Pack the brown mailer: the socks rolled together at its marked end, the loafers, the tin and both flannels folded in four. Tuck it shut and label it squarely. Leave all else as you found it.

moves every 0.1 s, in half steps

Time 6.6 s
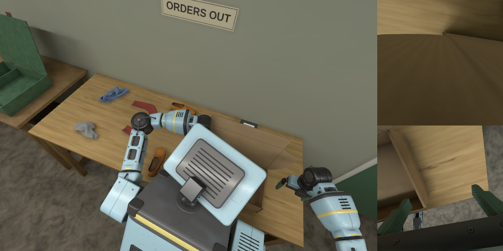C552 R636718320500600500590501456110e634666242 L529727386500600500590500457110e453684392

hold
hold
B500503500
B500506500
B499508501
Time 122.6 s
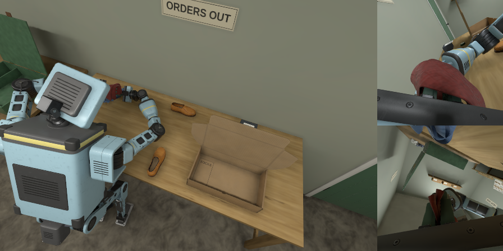C552 R378732496401506513493562422004e461739418 L393708477599500485489570430010e270694456

R510480514532496495500e494484513
R511480512532494495500 L500504500496498502500
R511480512532494495500 L502508501493496503500
R510478514531496497500 L502510501492496504500
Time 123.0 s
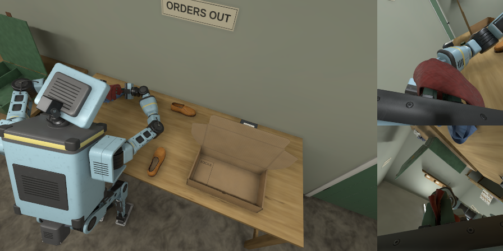C552 R380728499401506511498579439004e459736421 L393709478599501486490568428010e269695456

R510476517531496497500 L503510499491496506500
R510472514532494495500 L503510499489496505500
R510470514532494495500 L502510501491496503500
R510472514531496497500 L503510502491496503500
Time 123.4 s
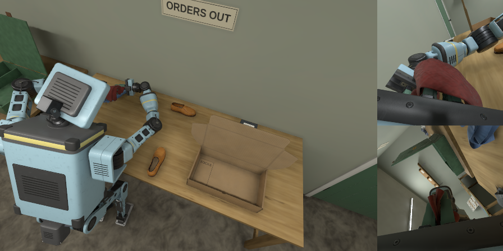C552 R382722502401507508503592460004e456732424 L394711478599503489490563423010e270694456

R508470513531496497500 L504510501489496505500
R509470511531496497500 L503512499491496506500
R508466510533494498500 L502510501492496504500
R506468509533494498500 L502510501491496503500
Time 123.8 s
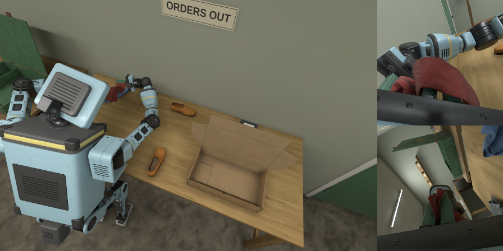C552 R384716505400507507505598480004e453727427 L395713478599506492490557419010e270694456

R505468506531494497500 L502510501491496503500
R506470502531496497500 L502510501489496505500
R506470499533496498500e501480506 L500510500489496505500
R507470497532494500500e501478506 L493508500491496503500
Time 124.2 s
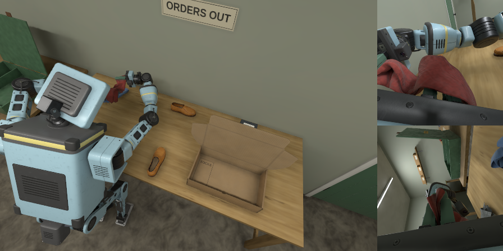C552 R385709506400507504508599508004e451723429 L395716478599509494491550414010e270693456

R508470496532494500500 L486506500491496503500
R506470492533494498500 L484504499491496503500
R507468490533494498500 L485506497491496503500
R510468490532494500500 L485508497491494503500
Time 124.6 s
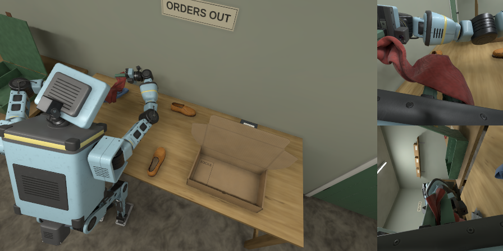C552 R387701504400507501507594533004e452719430 L392717478599510497493543410010e267693455

R510470490532494500500 L486506500491494503500
R511468488532494500500 L486504500489496505500
R512468486532494500500 L484506499489496505500
R512470486532496500500 L484506499491496503500
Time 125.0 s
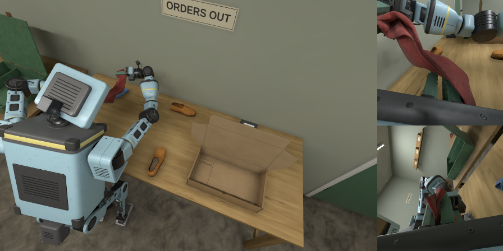C552 R390694502400507498505583555004e452717430 L388718477599513500495535407010e264691453

R510472485532496500500 L484506499491496503500
R510472485532494500500 L486504500491494503500
R510470485530494501500 L487506498489494502500
R510472485532494503500 L485508497489496502500
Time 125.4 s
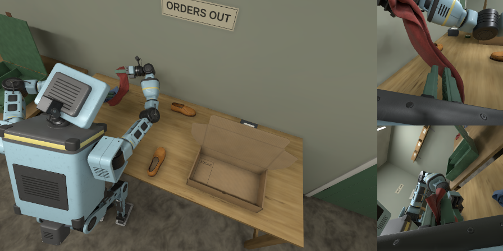C552 R392688499400508497503568573004e453715430 L385720477599515503498528404010e261691452

R511474483533494501500 L484506499491496503500
R510476482532494500500e509488497 L484506499491494503500
R508476481530494501500e508490498 L484506499491494503500
R506478480532494503500e507494500 L486506500491494503500
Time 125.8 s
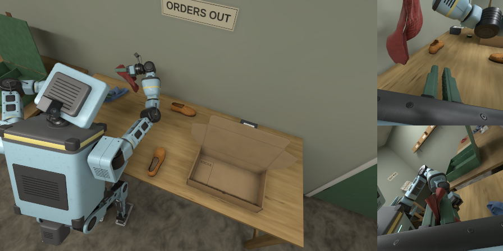C552 R394682495401508494499548588004e455713430 L381721477598518506502520402010e258689450

R507478478532494503500 L486506500491494503500
R509478477532494503500 L484506499489496502500
R507480476532494503500 L485506497489496502500
R505478475532494503500 L485506497491494503500
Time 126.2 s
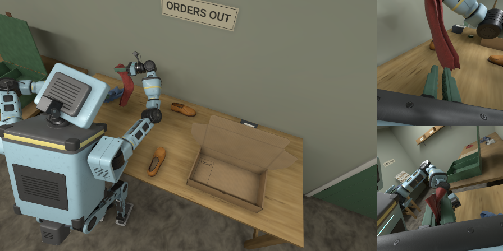C552 R396677490401508492494524597004e457713429 L378722477598520508505512401010e255688448

R505480475530494501500 L484506499491494503500
R506480473529494503500 L484506499490494500500
R506482473527494504500 L486506500490494500500
R505484475516494501500 L486506500491494503500
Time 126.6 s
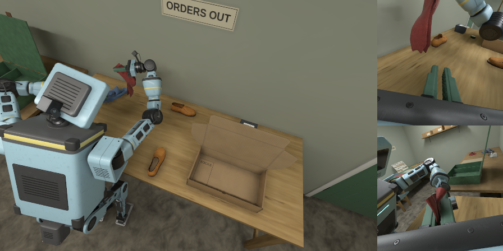C552 R397673484401508489489502599004e458714428 L375724476597522511510505401010e252688446

R504486476 L488504499493496503500
R502488479501498498500 L491504499494498501500
R502492487 L494502498494498501500
R502494494
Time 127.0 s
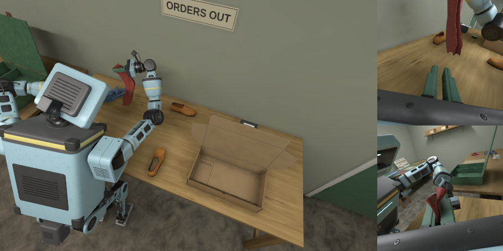C552 R398670480401509488488500599004e460714427 L372725476596524512513500401010e251687445

R501498498
hold
hold
hold
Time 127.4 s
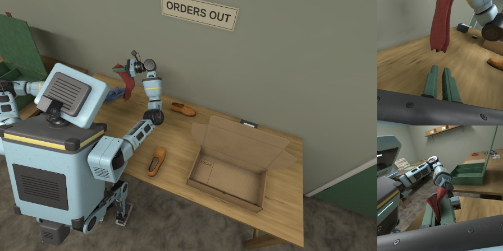C552 R398670479401509488487500599004e460714427 L372725476596524512513500401010e251687445

hold
hold
hold
hold
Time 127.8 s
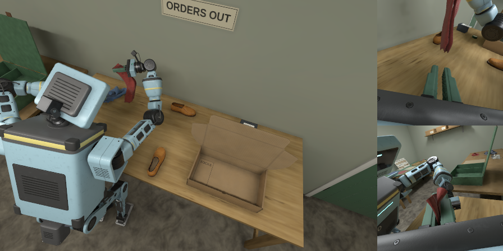C552 R398670479401509488487500599004e460714427 L372725476596524512513500401010e251687445

hold
hold
hold
hold
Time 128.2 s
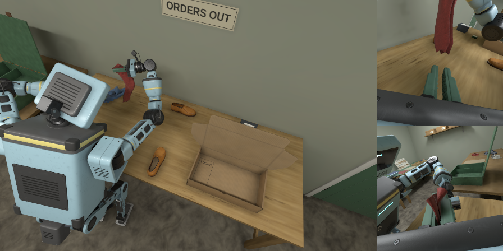C552 R398670479401509488487500599004e460714427 L372725476596524512513500401010e251687445

hold
hold
hold
hold
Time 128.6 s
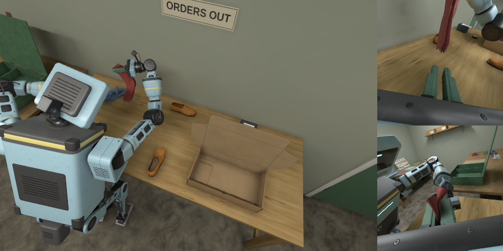C552 R398670479401509488487500599004e460714427 L372725476596524512513500401010e251687445

hold
hold
hold
hold
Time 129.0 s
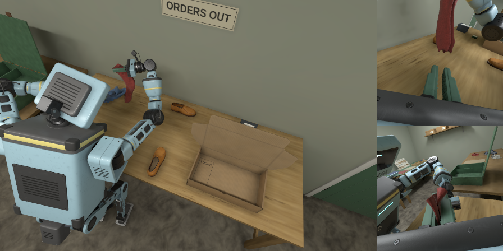C552 R398670479401509488487500599004e460714427 L372725476596524512513500401010e251687445

hold
hold
hold
hold
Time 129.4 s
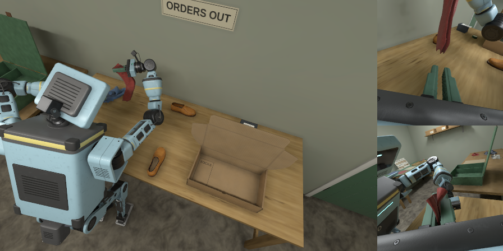C552 R398670479401509488487500599004e460714427 L372725476596524512513500401010e251687445

hold
hold
hold
hold
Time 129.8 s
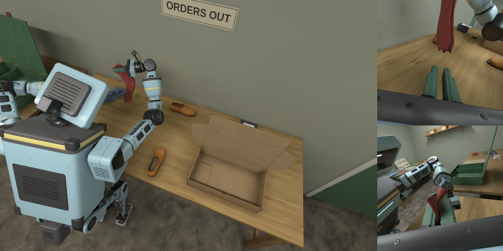C552 R398670479401509488487500599004e460714427 L372725476596524512513500401010e251687445

hold
hold
hold
hold
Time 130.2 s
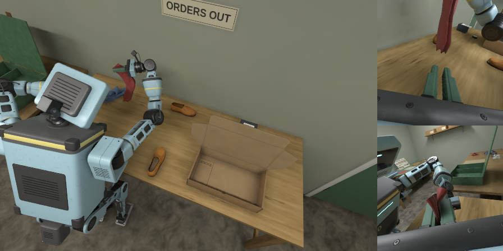C552 R398670479401509488487500599004e460714427 L372725476596524512513500401010e251687445

hold
hold
hold
hold
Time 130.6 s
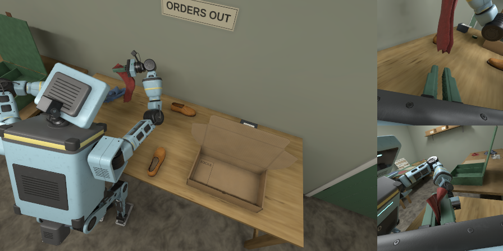C552 R398670479401509488487500599004e460714427 L372725476596524512513500401010e251687445

hold
hold
hold
hold
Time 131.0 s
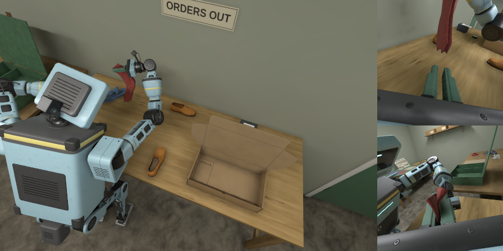C552 R398670479401509488487500599004e460714427 L372725476596524512513500401010e251687445

hold
hold
hold
hold
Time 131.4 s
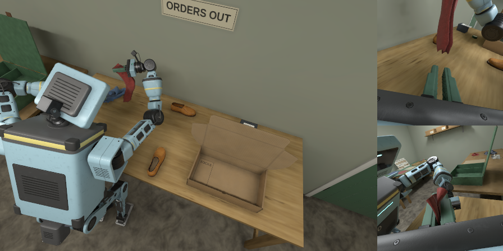C552 R398670479401509488487500599004e460714427 L372725476596524512513500401010e251687445

hold
hold
hold
hold
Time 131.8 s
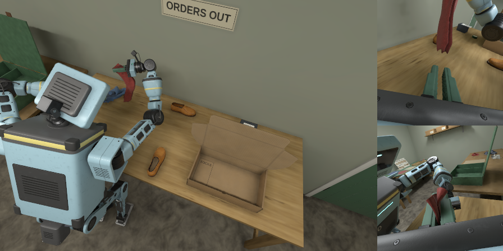C552 R398670479401509488487500599004e460714427 L372725476596524512513500401010e251687445

hold
hold
hold
hold
hold
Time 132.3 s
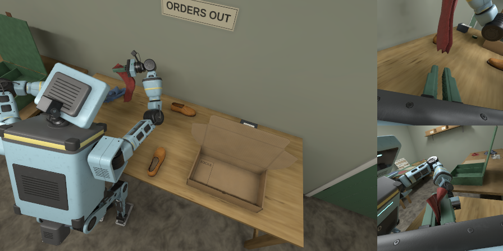C552 R398670479401509488487500599004e460714427 L372725476596524512513500401010e251687445

L513500502500500500540
L529500500500500500540
L546502500500500500540
L555502501500500500538
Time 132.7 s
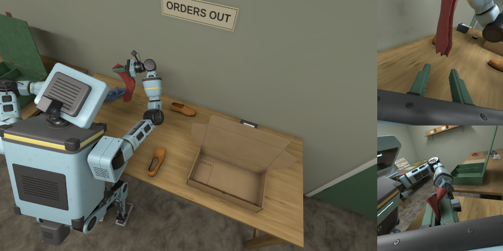C552 R398670479401509488487500599004e460714427 L378725476596524512512500401042e255689448

L558502503
L559502502
L559502502
L559502502
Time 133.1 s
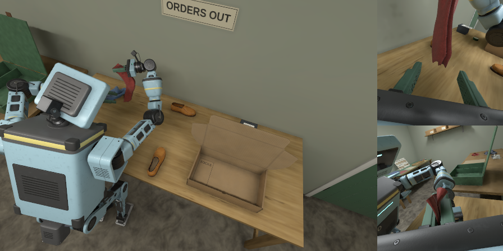C552 R398670479401509488487500599004e460714427 L390725477596525512512500401066e266694454

L558506503
L558508503
L553508504
L545510504
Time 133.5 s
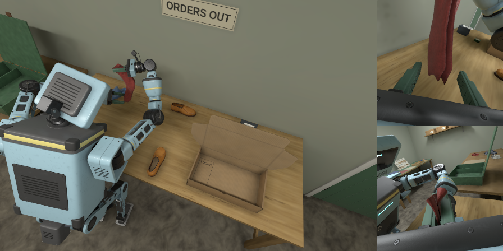C552 R398670479401509488487500599004e460714427 L404727478596525512512500401066e277699458

L535510505
L524506504
L512502501
hold
